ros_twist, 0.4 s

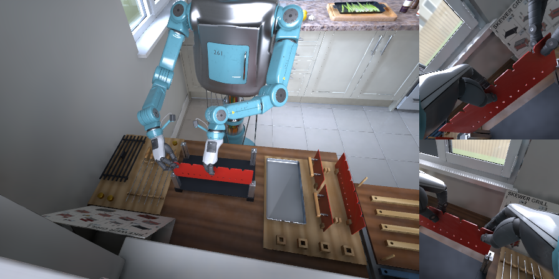R 629 -67 226, -1 51 -86, 98 18 9, 0, tips 16 38 124, 22 51 126, 4 52 124. L 602 76 217, 9 2 -100, -98 -18 -9, 0, tips 16 -40 124, 21 -51 125, 5 -52 126. Base. Camera 996 273 921, -59 -28 -76, -34 94 -8

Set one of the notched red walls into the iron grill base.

right_twist: {linear: {x: -0.001, y: 0.002, z: 0.007}, angular: {x: 0.00, y: 0.00, z: 0.00}}
right_gripper: {position: 0.000}
right_thumb: {thumb_x: -0.002, thumb_y: -0.040, thumb_z: 0.014}
right_index: {index_x: 0.007, index_y: 0.037, index_z: 0.013}
right_middle: {middle_x: 0.000, middle_y: 0.010, middle_z: 0.003}
left_twist: {linear: {x: -0.002, y: -0.001, z: -0.024}, angular: {x: 0.00, y: 0.00, z: 0.00}}
left_gripper: {position: 0.000}
left_thumb: {thumb_x: 0.000, thumb_y: 0.000, thumb_z: 0.000}
left_index: {index_x: 0.000, index_y: 0.000, index_z: 0.000}
left_middle: {middle_x: 0.000, middle_y: 0.000, middle_z: 0.000}
cmd_vel: {linear: {x: 0.000, y: 0.000}, angular: {z: 0.000}}
